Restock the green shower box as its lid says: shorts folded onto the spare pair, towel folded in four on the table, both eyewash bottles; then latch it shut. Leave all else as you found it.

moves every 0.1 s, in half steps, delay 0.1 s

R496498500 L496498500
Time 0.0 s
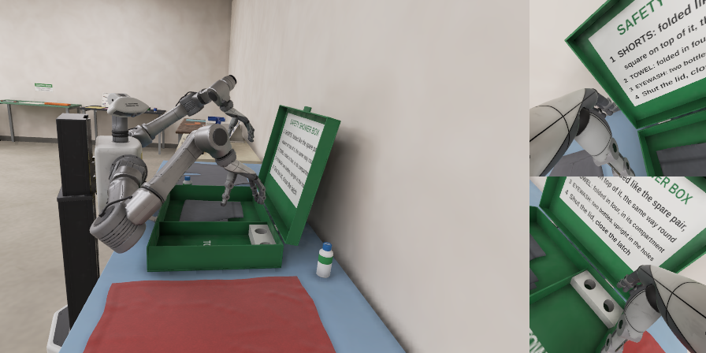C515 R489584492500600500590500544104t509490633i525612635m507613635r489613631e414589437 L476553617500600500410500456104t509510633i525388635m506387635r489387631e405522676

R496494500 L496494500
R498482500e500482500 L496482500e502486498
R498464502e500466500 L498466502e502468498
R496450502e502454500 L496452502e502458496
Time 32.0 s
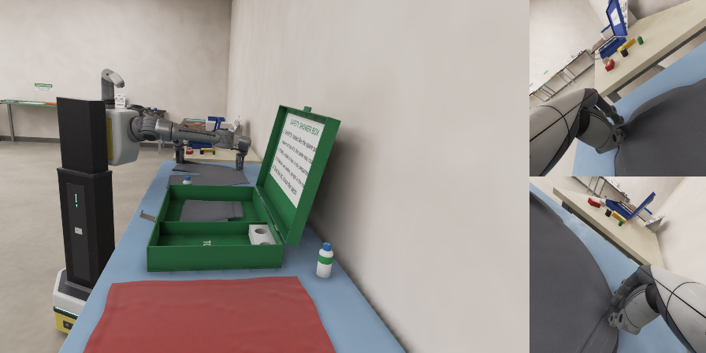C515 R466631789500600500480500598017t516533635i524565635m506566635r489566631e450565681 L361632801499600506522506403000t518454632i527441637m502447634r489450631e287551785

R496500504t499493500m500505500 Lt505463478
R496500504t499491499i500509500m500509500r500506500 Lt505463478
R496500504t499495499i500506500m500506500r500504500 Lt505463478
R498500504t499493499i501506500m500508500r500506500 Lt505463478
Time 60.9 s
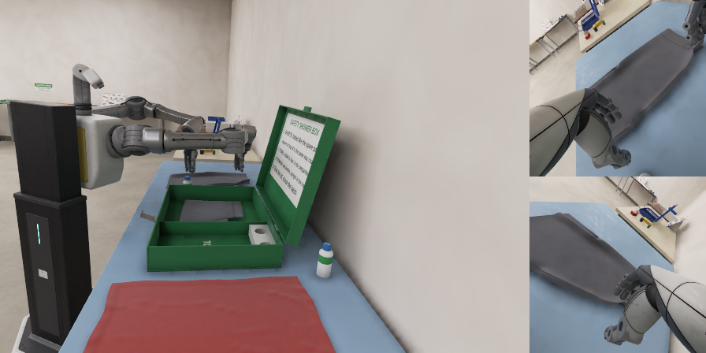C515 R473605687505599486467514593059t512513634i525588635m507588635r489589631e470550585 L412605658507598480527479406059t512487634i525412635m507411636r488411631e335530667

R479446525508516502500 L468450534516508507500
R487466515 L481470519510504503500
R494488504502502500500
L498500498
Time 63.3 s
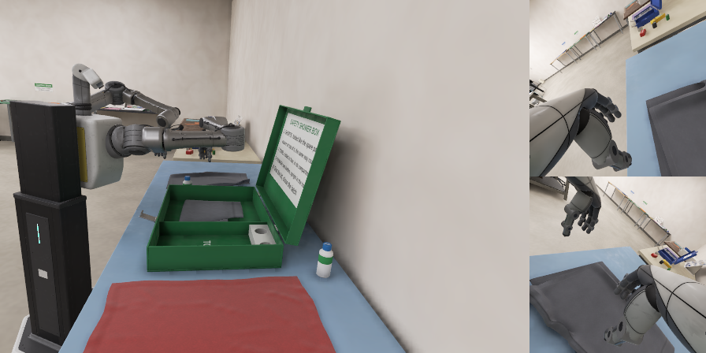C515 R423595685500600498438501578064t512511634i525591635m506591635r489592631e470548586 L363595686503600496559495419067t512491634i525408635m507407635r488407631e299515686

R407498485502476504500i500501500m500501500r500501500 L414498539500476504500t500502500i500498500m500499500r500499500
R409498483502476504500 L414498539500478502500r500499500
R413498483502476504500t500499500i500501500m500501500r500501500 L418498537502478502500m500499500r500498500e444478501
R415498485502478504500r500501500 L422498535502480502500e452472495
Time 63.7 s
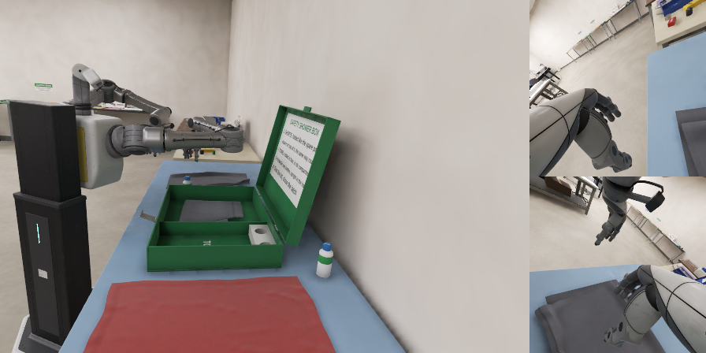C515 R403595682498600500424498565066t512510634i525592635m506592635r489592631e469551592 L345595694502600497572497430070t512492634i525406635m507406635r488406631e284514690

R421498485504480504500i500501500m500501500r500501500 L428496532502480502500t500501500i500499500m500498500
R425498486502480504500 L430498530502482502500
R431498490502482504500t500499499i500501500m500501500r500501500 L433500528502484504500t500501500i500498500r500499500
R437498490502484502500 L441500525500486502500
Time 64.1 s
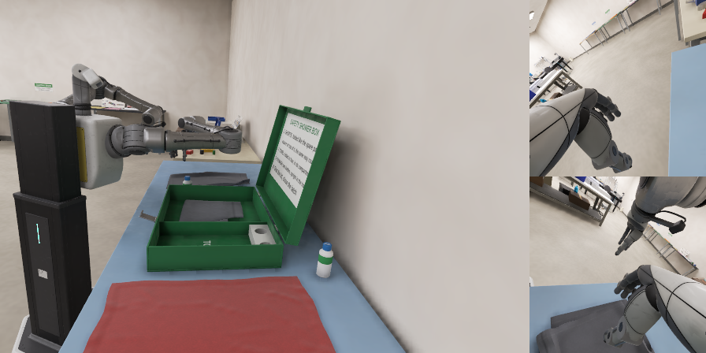C515 R386595679496600502415495552067t512509634i525593635m506593635r489593631e466554600 L329595702501600499581498442072t511493634i525405635m507405635r488404631e271511690

R445498489502486502500t500499500 L449498521500486502500t500501500
R453498491502488502500 L457498519502488502500
R463500492502490502500 L467498514502492502500
R480500495500494502500 L480498507
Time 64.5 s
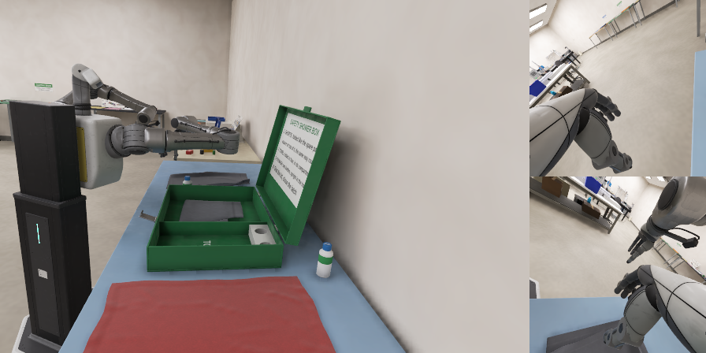C515 R375595678494600503410494544069t512508634i525593635m506593635r489594631e463556607 L319595706500600499586499449073t511493634i525404635m507404635r488404631e263511690

L492498500500498500500
R498498498
hold
hold
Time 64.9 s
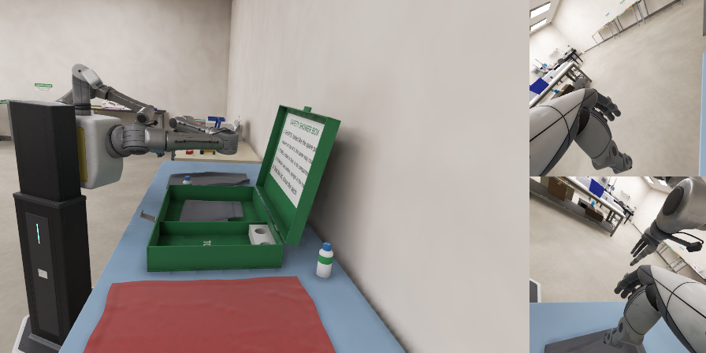C515 R372595677493600503409493540069t512508634i525593635m506593635r489594631e462556608 L316595708500600500588500452073t511494634i525404635m507404635r488404631e260511690

hold
R500498498 L500500498
L502500498
R500500498
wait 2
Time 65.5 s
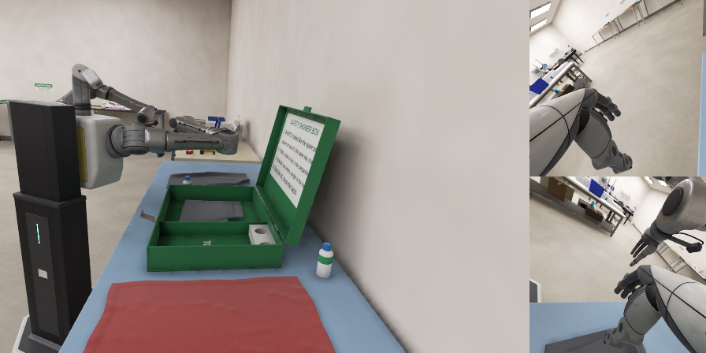C515 R372595677493600503409493540069t512508634i525593635m506593635r489594631e462556608 L316596708500600500588500452073t511494634i525404635m507404635r488404631e261511690

hold
B501501498
B504505490
B509511479
B514517469
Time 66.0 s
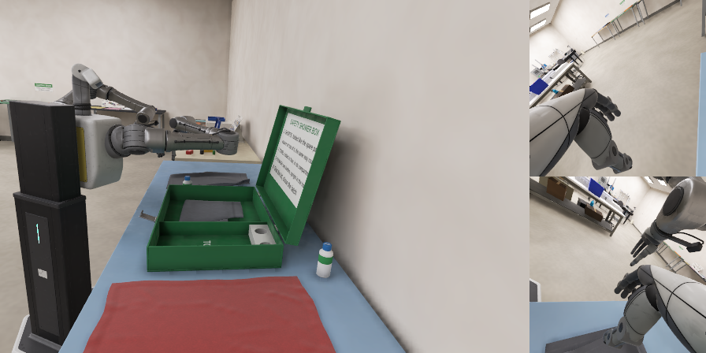C515 R373595677493600503409493541069t512508634i525593635m506593635r489594631e462557607 L317595709500600500587500451073t511494634i525404635m507404635r488404631e262511692

B519522459
B524527449
B528531441
B531534434
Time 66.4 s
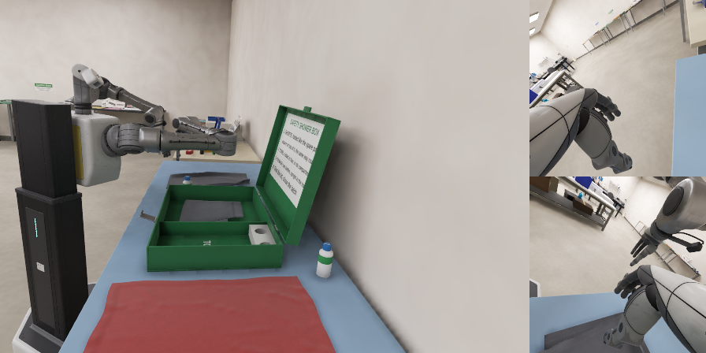C515 R380595680494600503415493552069t512508634i525593635m506593635r489594631e461557600 L329596718500600500581500441073t511494634i525404635m507404635r488404631e272511708

B533537428
B535539424
B537540421
B538541420
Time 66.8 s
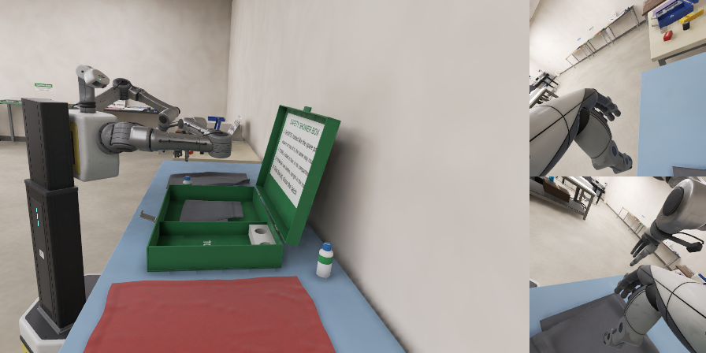C515 R394595682494600505428493569069t512508634i525593635m506593635r489594631e456557587 L351596730500600500566500425073t511494634i525404635m507404635r488404631e294511732

B538541420
B537539422
B535538426
B532536431
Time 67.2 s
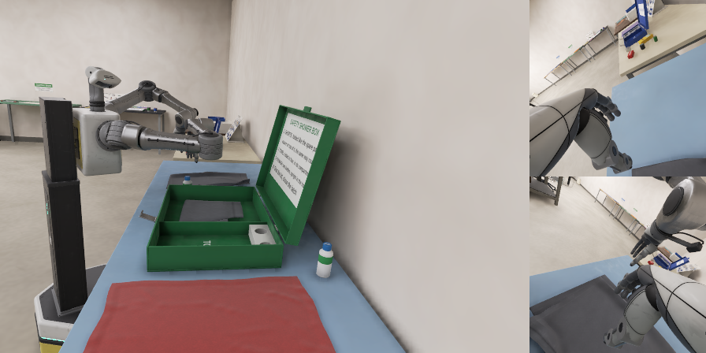C515 R407596682496600506443493582069t512508634i525593635m506593635r489594631e447557574 L376596737500600500550500413073t511494634i525404635m507404635r488404631e324511753

B529532437
B525528445
B521524454
B517519463
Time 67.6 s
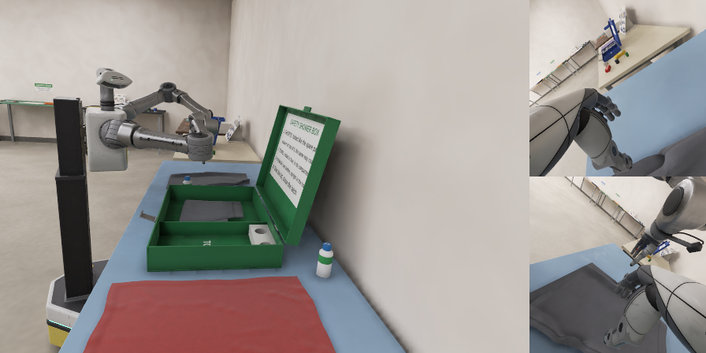C515 R421595678497600507463493592069t512508634i525593635m506593635r489594631e438557565 L403596739500600500529500404073t511494634i525404635m507404635r488404631e351511765

B512514474
B506508485
hold
hold
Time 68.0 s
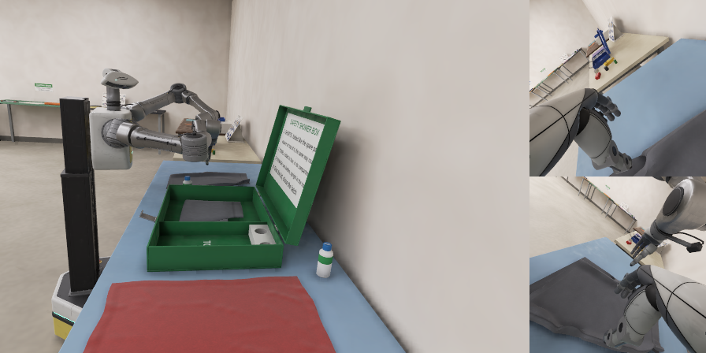C515 R427596676497600507471493595069t512508634i525593635m506593635r489594631e434556562 L413596738500600500521500402073t511494634i525404635m507404635r488404631e363511768

hold
hold
L500500502
hold
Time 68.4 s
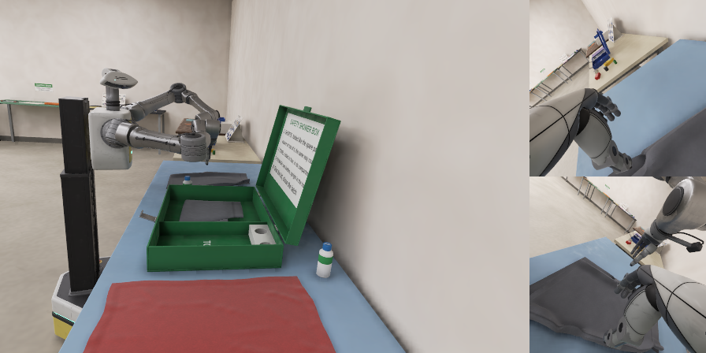C515 R426595675498600507471493595069t512508634i525593635m506593635r489594631e434557562 L413595738500600500521500402073t511494634i525404635m507404635r488404631e364511768

hold
R500520498 L504520496i500501500m500501500r500501500
R502540498500498500500t500503500i499498500m500499500r500499500 L510540493498502500500t500498500i499502500r500502500
R506550498t500508500i499495500m500498500 L514550493t500489500i499506500m500503500
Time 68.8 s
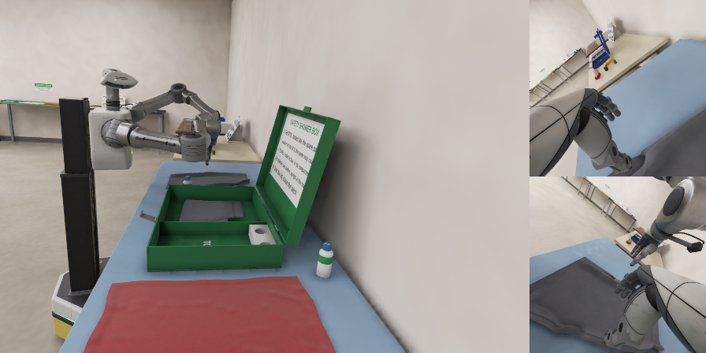C515 R427597675497600507471493595069t512508634i525593635m506593635r489594631e434558562 L413597738500600500521500402073t511494634i525404635m507404635r488404631e365512768

R504546498500498498500t500499500i500499500m500499500 L512546495498502498500t500499500i500502500r500502500
R502544496500498498500t500499500r500499500 L508544494t500499500i500502500
R500540498r500499500 L506540496m500502500r500502500
R502538500m500499500 L506540496498502498500
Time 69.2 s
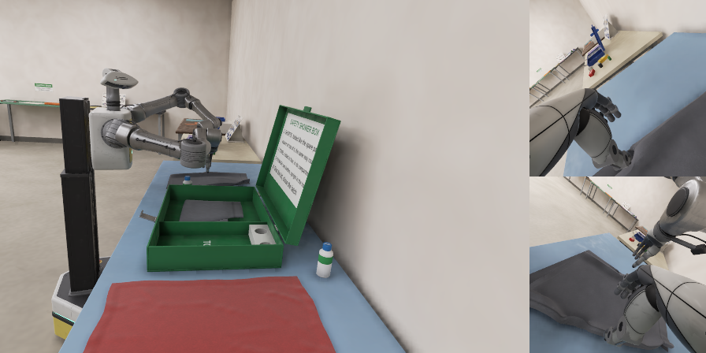C515 R428608675497600507469493595065t512510634i525591635m506592635r489593631e433564561 L416608736500600499520499402066t512490634i525408635m507407635r488406631e369519766

R502538498500498500500i500499500r500499500 L506538496i500501500
R500536498t500502500i500498500 L504536498498502500500t500499500r500502500
R498534500500498498500t500507500i500495500m500498500r500499500 L504532498t500492500i500505500m500503500r500502500
R498532500t500499500i500499500m500499500 L500530500498502498500t500499500i500502500m500502500r500502500
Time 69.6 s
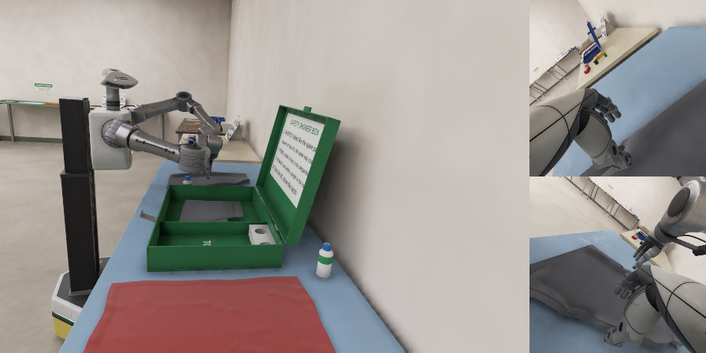C515 R429616675497600507468493594065t512510634i525591635m506591635r489592631e432569561 L418616735500600497519497402065t512490634i525409635m507408635r488408631e372524766

R498528500t500499500i500501500 L498528500t500495500i500504500m500503500
R496526502 L498528500t500502500i500499500m499500500
R498526502 L498526500m500499500
R498524502 L498524500m500499500
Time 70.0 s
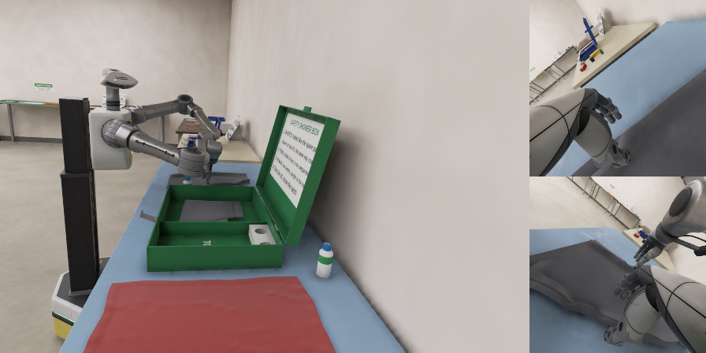C515 R429622675498600506467493594063t512511634i525590635m506590635r489592631e432573561 L418622735501600496518496402058t513486634i525412635m507411635r488409631e374529766

R498522502 L498522500
R498520500 L498520500
R496518500 L496518500
R496516500 L496516500
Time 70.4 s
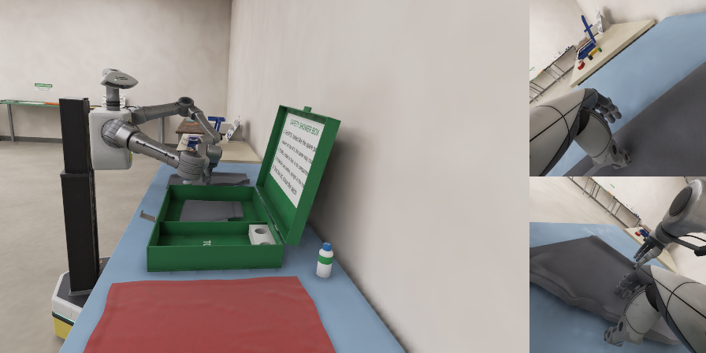C515 R429628675498600506467493594063t512511634i525590635m506590635r489592631e431576562 L419628735501600496518496402061t512487634i525411635m506410635r488409631e375532765

R498514500 L498514500
R498512500 L498514500
R498512502 L498512500
L498506500
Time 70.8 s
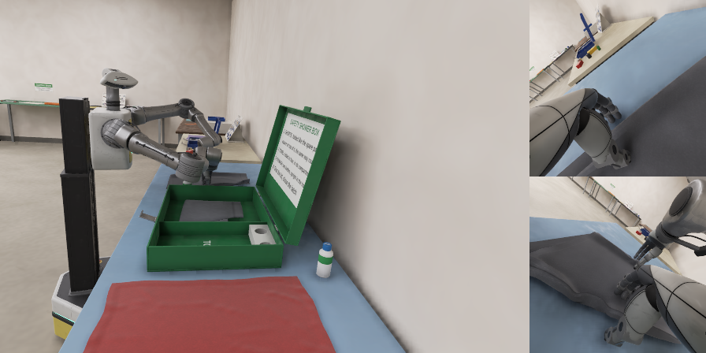C515 R429631675498600507467493594063t512511634i525590635m506590635r489592631e431578562 L418632735501600496518496402061t512487634i525411635m506410635r488409631e376534765

R498508500m500501500 Lt500501499
hold
Rt500501500
Rt500501500i500498500m500498500r500498500 Lt500498500i500502500m500502500r500502500
R498506502t500502500m500499500r500496500 Lt500496500m500501500r500505500
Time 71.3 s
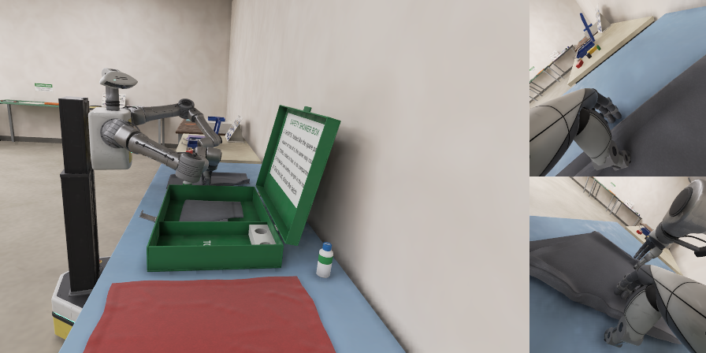C515 R429632675499600506467494594064t512511634i525590635m506590635r489592631e431578562 L418632735501600497518497402061t512488633i525411635m507410635r488409631e376535765

R496506504502498502500t501511500i499494500m500497500r500493500 Lt501489500i500505500m500503500r500506500
R496506504t502526497i499486499m500493499 L498504498t502477497i499512499m500506499
R496506504502500502500t502532495i499484498m500492499 Lt502473495i499515498m500508499r500503500
R496506506t504540488i499478495m500486497r500496500 L498504500t503463490i499521496m500512498r500504500
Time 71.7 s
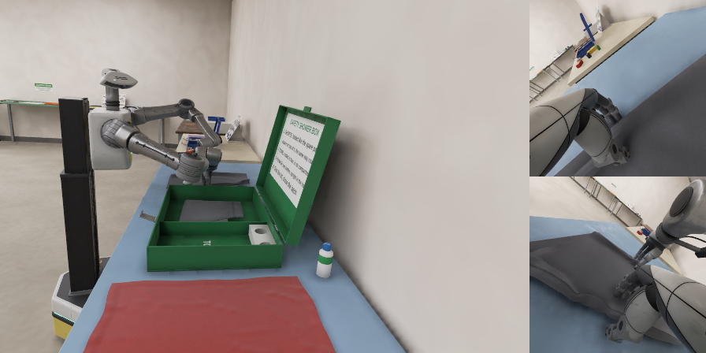C515 R428632676498600506467494594043t514524633i524581635m506586635r489585631e431578563 L418632734501600496518496402045t514478633i524418635m507415634r488415631e376535765

R496504504t501522493i499481496m500486498r500493500 L498502502t502474493i500513497m500510499r500507500
R496504502502500500500t499505499i500489498m500489499r500490500 Lt501484496i500506499r500508500
R496502502t496492505i500499501r500491500 L498500502t498498500i500501501m500504500r500507500
R496500502t496488505i500503502m500499501r500496500 Lt498502502i500498502m500501501r500503500
